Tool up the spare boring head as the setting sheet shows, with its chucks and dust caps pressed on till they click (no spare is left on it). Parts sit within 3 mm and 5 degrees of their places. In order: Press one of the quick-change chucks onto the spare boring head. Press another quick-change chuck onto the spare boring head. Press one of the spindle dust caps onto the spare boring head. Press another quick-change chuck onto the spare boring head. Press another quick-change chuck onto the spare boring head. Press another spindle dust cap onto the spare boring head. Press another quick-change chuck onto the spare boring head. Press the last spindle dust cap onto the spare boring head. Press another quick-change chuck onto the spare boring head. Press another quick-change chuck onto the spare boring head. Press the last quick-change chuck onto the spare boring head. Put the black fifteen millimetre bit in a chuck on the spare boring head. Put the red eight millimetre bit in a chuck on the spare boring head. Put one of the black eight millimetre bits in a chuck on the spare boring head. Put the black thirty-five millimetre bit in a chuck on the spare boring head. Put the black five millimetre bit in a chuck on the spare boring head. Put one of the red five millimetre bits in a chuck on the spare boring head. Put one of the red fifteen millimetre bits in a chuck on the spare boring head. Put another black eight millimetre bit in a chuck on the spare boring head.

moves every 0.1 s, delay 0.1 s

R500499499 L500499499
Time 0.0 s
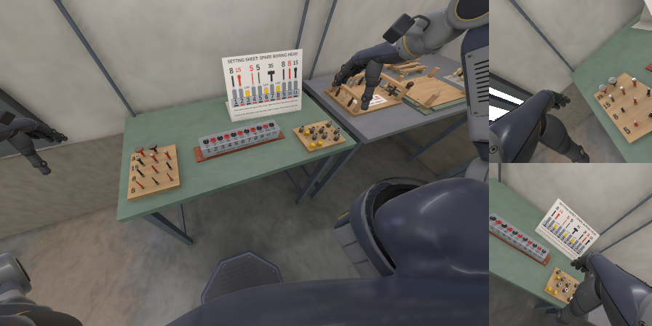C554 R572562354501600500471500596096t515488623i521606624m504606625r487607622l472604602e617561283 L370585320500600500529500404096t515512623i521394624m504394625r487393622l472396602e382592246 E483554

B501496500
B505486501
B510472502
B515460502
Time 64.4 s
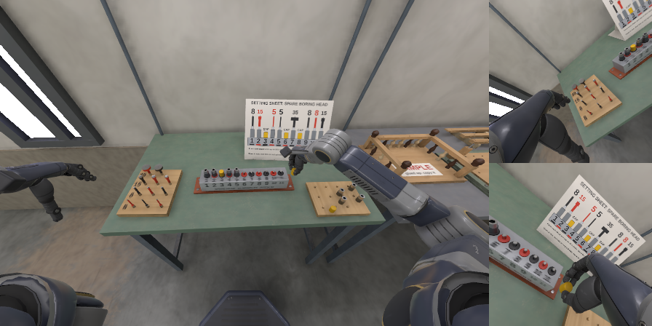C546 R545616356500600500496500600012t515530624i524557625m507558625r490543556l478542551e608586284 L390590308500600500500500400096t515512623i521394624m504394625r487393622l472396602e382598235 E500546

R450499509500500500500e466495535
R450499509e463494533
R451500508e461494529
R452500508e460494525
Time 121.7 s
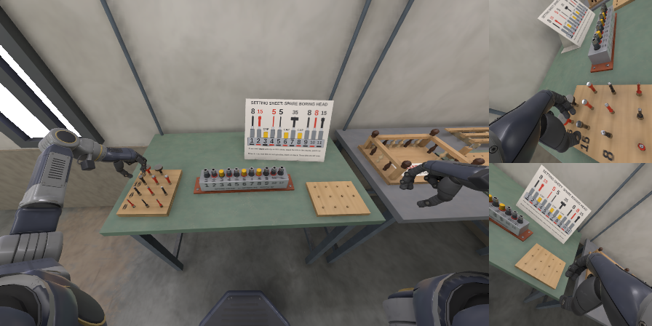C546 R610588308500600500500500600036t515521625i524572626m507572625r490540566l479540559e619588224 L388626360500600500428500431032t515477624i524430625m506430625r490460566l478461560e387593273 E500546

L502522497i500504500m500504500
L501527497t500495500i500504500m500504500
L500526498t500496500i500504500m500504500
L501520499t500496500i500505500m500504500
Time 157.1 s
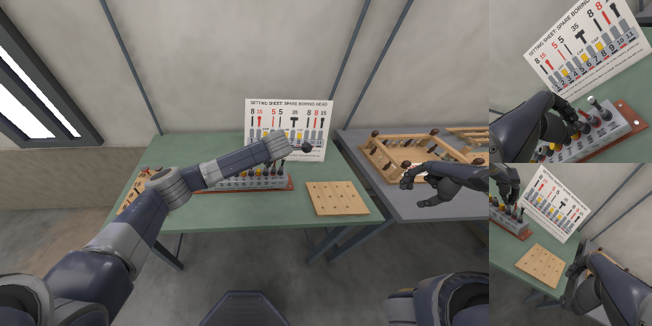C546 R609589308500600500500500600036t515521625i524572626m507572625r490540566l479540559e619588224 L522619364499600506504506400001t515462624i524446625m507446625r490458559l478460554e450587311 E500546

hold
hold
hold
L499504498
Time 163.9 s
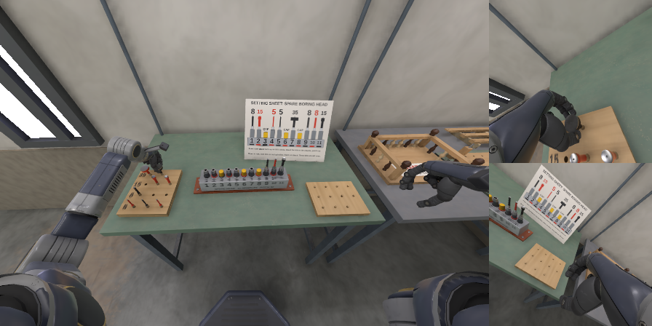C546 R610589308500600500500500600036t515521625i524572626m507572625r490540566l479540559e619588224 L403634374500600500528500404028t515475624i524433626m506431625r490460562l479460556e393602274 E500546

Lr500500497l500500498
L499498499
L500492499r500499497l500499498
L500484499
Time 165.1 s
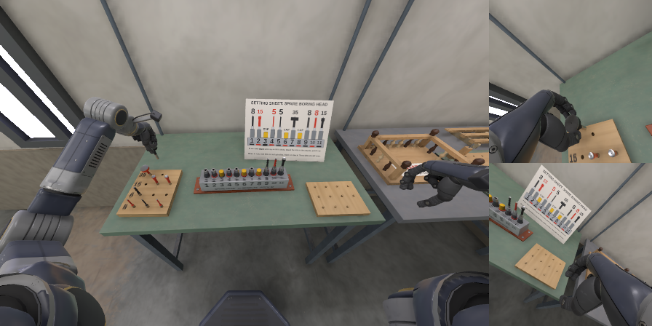C546 R610589308500600500500500600036t515521625i524572626m507572625r490540566l479540559e619588224 L410602373500600501525501403028t515476625i524433626m506432625r490458556l478458551e390587282 E500546

L548494494500503500500e512498516
L548499494500503500500e513499516
L548500494499504500500e515499517
L548499495499504500500e517498518
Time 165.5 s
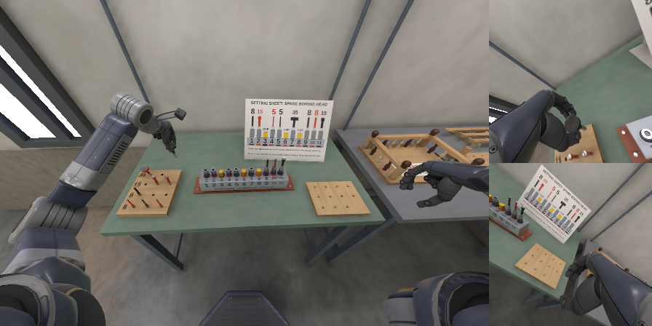C546 R610589308500600500500500600036t515521625i524572626m507572625r490540566l479540559e619588224 L431600371500600500520500402028t515476625i524433626m506432625r490458556l478458551e394586288 E500546

L549499495500504500500e518498518
L549500494500504499500e519498518
L548499494500504499500e522497519
L548499494500503500500e524496519
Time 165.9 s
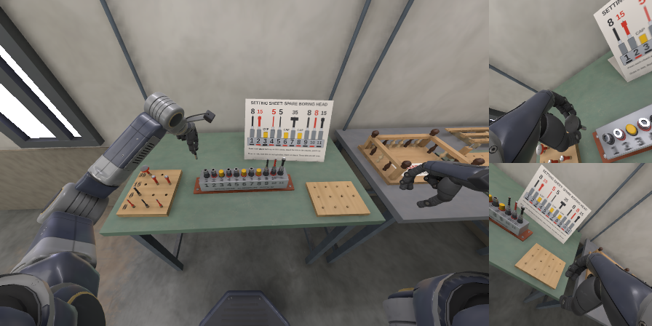C546 R610589308500600500500500600036t515521625i524572626m507572625r490540566l479540559e619588224 L454600369500600500514500401028t515476625i524433626m506432625r490458556l478458551e402585297 E500546

L548499494500503500500e526495519
L548499494500504500500e528495518
L548499494500504500500e529494517
L548499494500503499500e532494516
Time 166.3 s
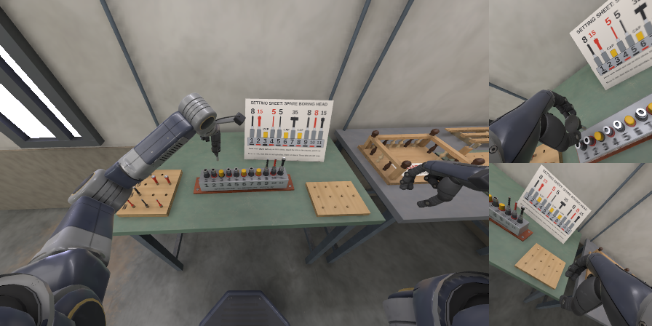C546 R610589308500600500500500600036t515521625i524572626m507572625r490540566l479540559e619588224 L476600367500600500508500400028t515476625i524433626m506432625r490458556l478458551e414583305 E500546

L547499495500503499500e533494514
L546500495501503500500t502489497i499506498e534492513
L540501494
L532502495
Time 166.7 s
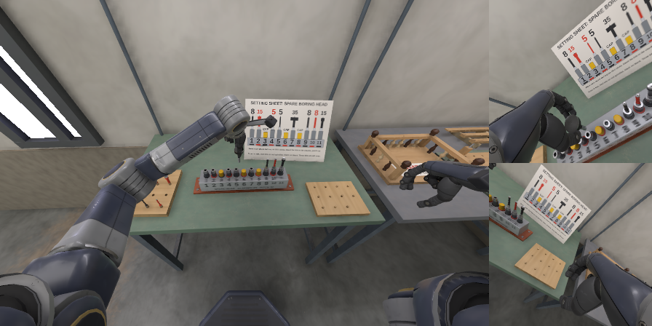C546 R610589308500600500500500600036t515521625i524572626m507572625r490540566l479540559e619588224 L497600365500600500504500400028t516476624i524433625m506432625r490458556l478458551e428580311 E500546

L521503497
L512504497
L504502498
L500500499
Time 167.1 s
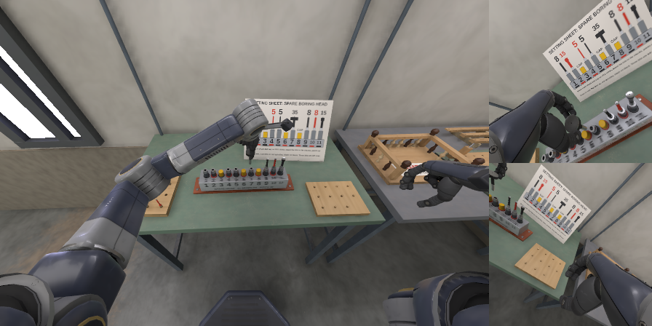C546 R609589308500600500500500600036t515521625i524572626m507572625r490540566l479540559e619588224 L505602364500600500504500400028t516476624i523433625m506432625r490458556l478458551e436579313 E500546

L499499499
Lt500489498
L499500499
L501507500
L503514501
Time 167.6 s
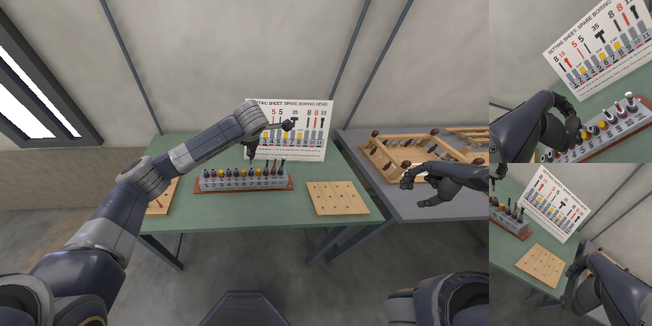C546 R609589308500600500500500600036t515521625i524572626m507572625r490540566l479540559e619588224 L506603364500600500504500400028t516476624i523433625m506432625r490458556l478458551e437579313 E500546

L502515501
L500511499
L499506499
L498504499
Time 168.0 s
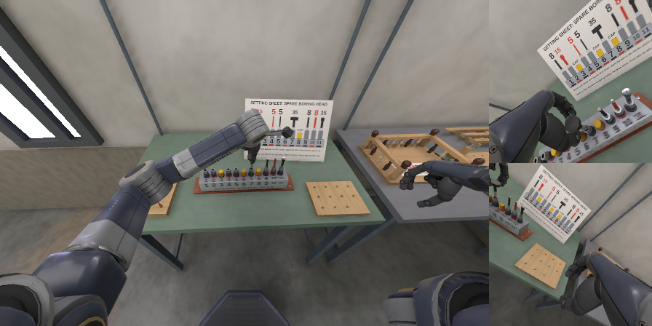C546 R609589308500600500500500600036t515521625i524572626m507572625r490540566l479540559e619588224 L507609364500600500504500400028t516476624i523433625m506432625r490458556l478458551e437583312 E500546

L498504499
L499503498
hold
L499500499
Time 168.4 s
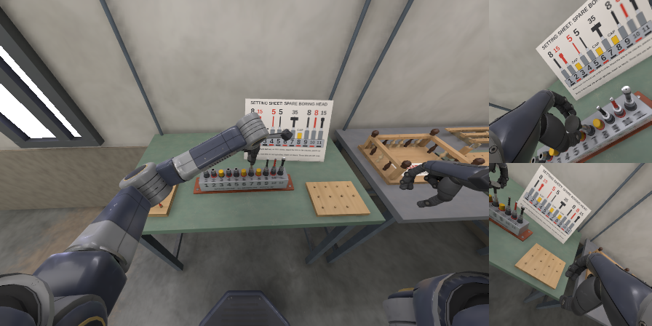C546 R609589308500600500500500600036t515521625i524572626m507572625r490540566l479540559e619588224 L507610364500600500504500400028t516476624i523433625m506432625r490458556l478458551e437584312 E500546

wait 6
L498498498
hold
L499499499
hold
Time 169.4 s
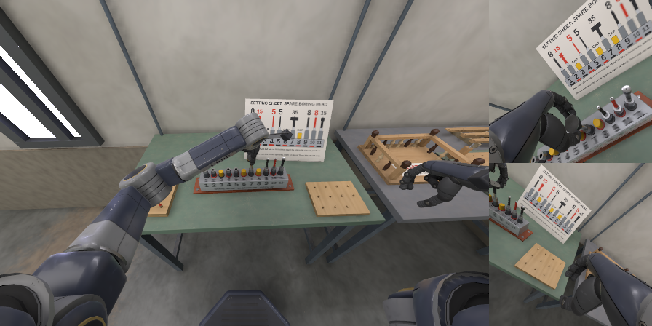C546 R609589308500600500500500600036t515521625i524572626m507572625r490540566l479540559e619588224 L506610364500600500504500400028t516476624i523433625m506432625r490458556l478458551e437584312 E500546

L499502499t499489498
L499506499e499500500
L499506499
hold
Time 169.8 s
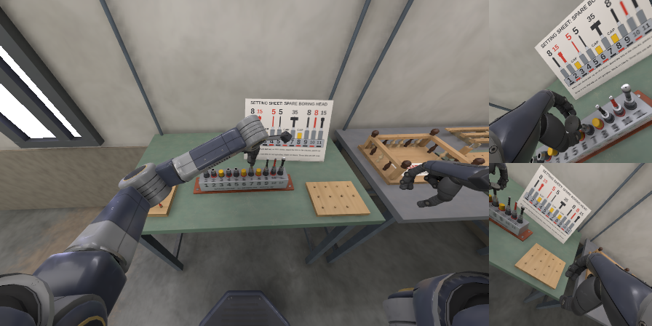C546 R609589308500600500500500600036t515521625i524572626m507572625r490540566l479540559e619588224 L507612364500600500504500400028t515476624i523434625m506432625r490458556l478458551e436584312 E500546

L499500498
hold
hold
L499500499t500494499i500503499m500502499
Lt500500499i500501500m500501500
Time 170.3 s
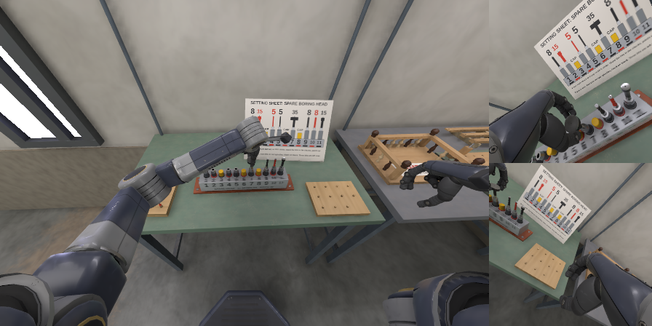C546 R609589308500600500500500600036t515521625i524572626m507572625r490540566l479540559e619587224 L507613364500600500504500400029t515476624i524434625m506432625r490458556l478458551e436584311 E500546

Lt500501500i500498500m500499500
L499499499t500502500i500497500m500497500
L499498499t500503500i500496500m500496500
Lt500506500i500493500m500493500r500501502l500501501
L499498499t500504500i500494500r500501504l500502504
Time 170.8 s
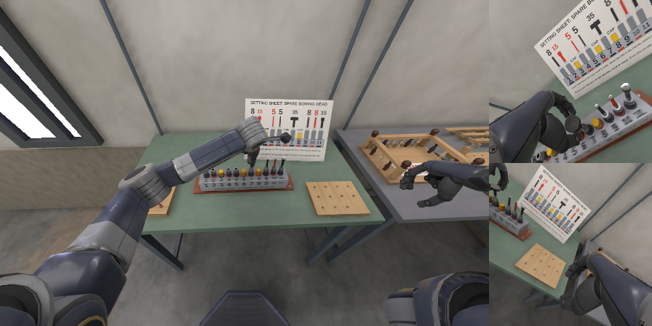C546 R609589308500600500500500600036t515521625i524572626m507572625r490540566l479540559e619588224 L507613364500600500504500400034t515479624i524430625m506429625r490458556l478458551e436584312 E500546

L499497499l500501503
L499497499i500498500r500501506l501501506
L498496499r500501505l501501504
L496492498r500501505l501501504
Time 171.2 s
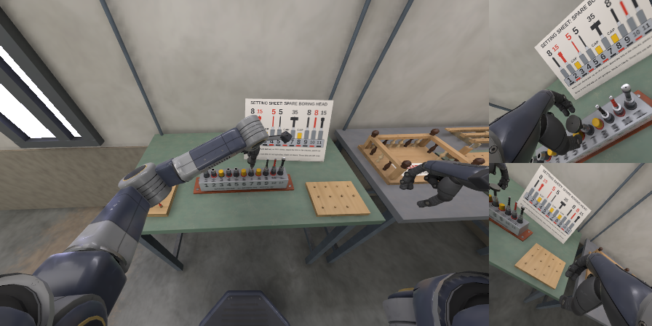C546 R609589308500600500500500600036t515521625i524572626m507572625r490540566l479540559e619588224 L507612364500600500504500400044t514483624i524424625m506424625r490459561l478460556e436584312 E500546

L492488498r500500502
L484484496r500500501
L474483493
L464490488e470502492
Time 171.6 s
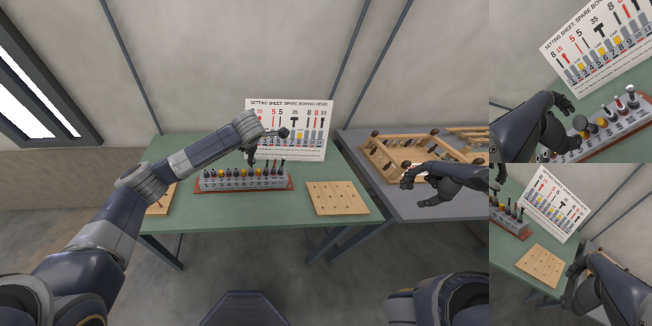C546 R609589308500600500500500600036t515521625i524572626m507572625r490540566l479540559e619588224 L503607364500600500504500400044t514483624i524424625m506424625r490460566l479461559e434583312 E500546

L456499485e463509486
L452504484e462511482
L453505484
L454505484
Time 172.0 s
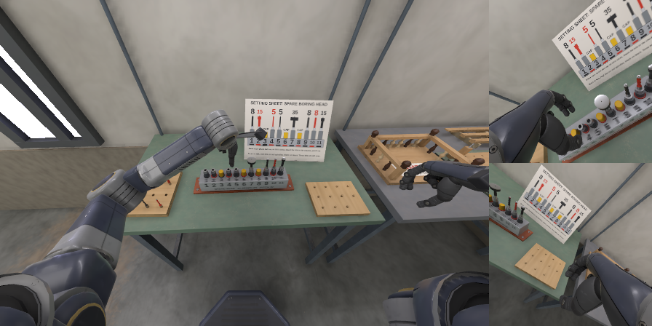C546 R609589308500600500500500600036t515521625i524572626m507572625r490540566l479540559e619588224 L485606358500600501504501400044t514483624i524424625m506424625r490460566l479461559e418586306 E500546

L454506484
L454506484e467512469
L453505484e469509467
L453505484e472511464
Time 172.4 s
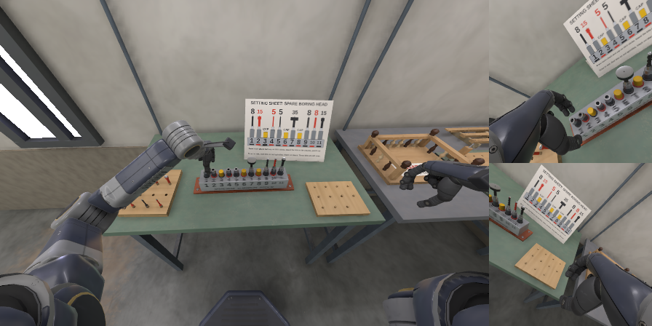C546 R610589308500600500500500600036t515521625i524572626m507572625r490540566l479540559e619588224 L465608352500600501504501400044t514483624i524424625m506424625r490460566l479461559e403593293 E500546

L454506483e476512461
L453506484e479512459
L453506484e483511458
L454506484e486510458
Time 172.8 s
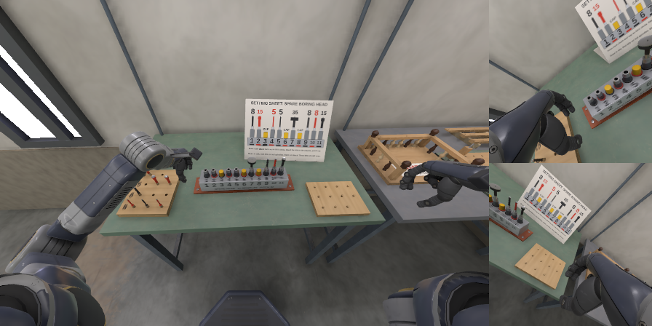C546 R610589308500600500500500600036t515521625i524572626m507572625r490540566l479540559e619588224 L444611345500600501504501400044t514483624i524424625m506424625r490460566l479461559e391598275 E500546

L455505484
L454505484
L454506484
L454507484e498506463
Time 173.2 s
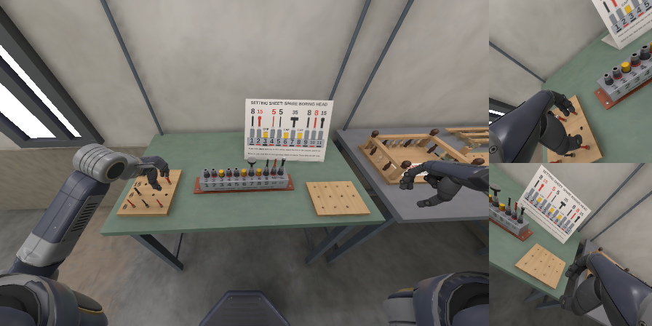C546 R610589308500600500500500600036t515521625i524572626m507572625r490540566l479540559e619588224 L424614338500600501504501400044t514483624i524424625m506424625r490460566l479461559e387603256 E500546

L456510485e500505466
L466517488
L478524492
L489522495
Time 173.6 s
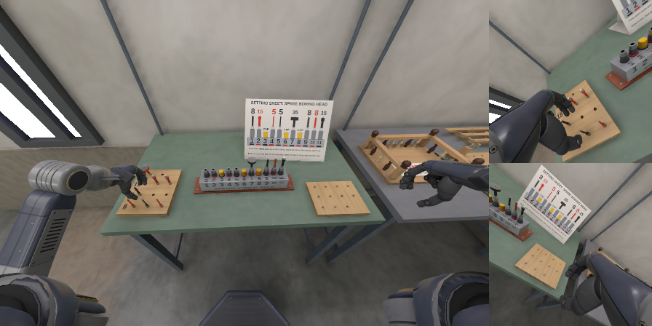C546 R610588308500600500500500600036t515521625i524572626m507572625r490540566l479540559e619588224 L406619332500600501504501400044t514483624i524424625m506424625r490460566l479461559e388607241 E500546

L496516498
L499508499
hold
hold
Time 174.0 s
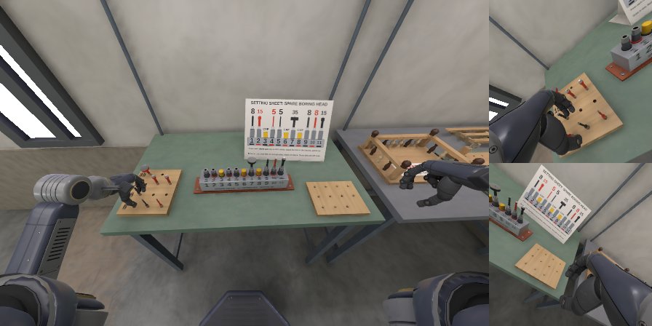C546 R610588309500600500500500600036t515521625i524572626m507572625r490540566l479540559e619587224 L402626331500600500504500400044t514483624i524424625m506424625r490460566l479461559e391611237 E500546

hold
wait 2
L501500500
hold
hold
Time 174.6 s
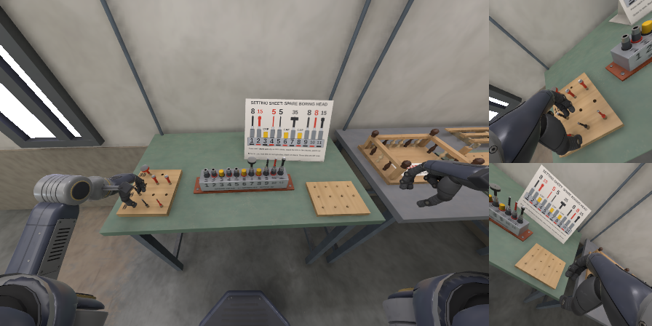C546 R610588308500600500500500600036t515521625i524572626m507572625r490540566l479540559e619587224 L403626331500600500504500400044t514483624i524424625m506424625r490460566l479461559e391611237 E500546

hold
L500512500t501495500i500505500m500505500
L501524501
L501528500t500495500i500505500m500505500e512510493
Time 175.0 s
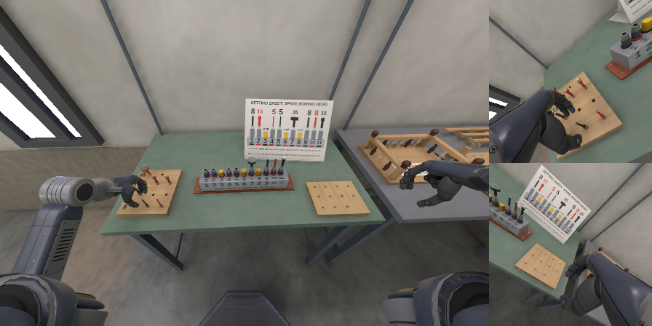C546 R610588308500600500500500600036t515521625i524572626m507572625r490540566l479540559e619587224 L403630332500600500504500400039t515481624i524426625m506426625r490460566l479461559e393612237 E500546

L501526499t500496500i500505500m500505500
L500520499500500500500t500496500i500505500m500505500
L500514499t500496500i500505500m500505500
L500509499t500496500i500505500m500505500
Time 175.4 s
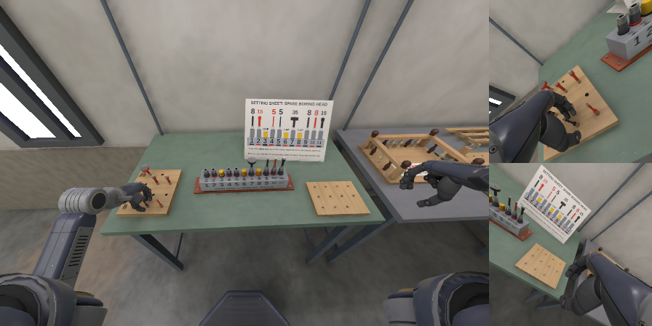C546 R610589308500600500500500600036t515521625i524572626m507572625r490540566l479540559e619588224 L403641332500600500504500400028t515476624i524433625m506433625r490460566l479461559e398617234 E500546

L500506499t500496500i500505500m500505500
Lt500495500i500505500m500505500
Lt500495500i500505500m500505500
Lt500495500i500505500m500505500
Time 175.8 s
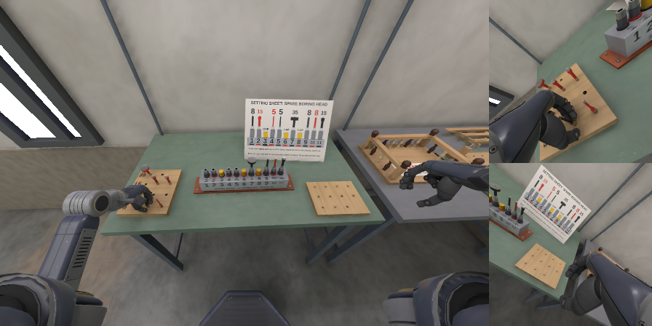C546 R610589308500600500500500600036t515521625i524572626m507572625r490540566l479540559e619588224 L403643332500600500504500400016t515471624i524439625m506439625r490460566l479461559e399618233 E500546

Lt500495500i500505500m500505500
Lt500495500i500505500m500505500
Lt500495500i500505500m500505500
Lt500495500i500505500m500506500
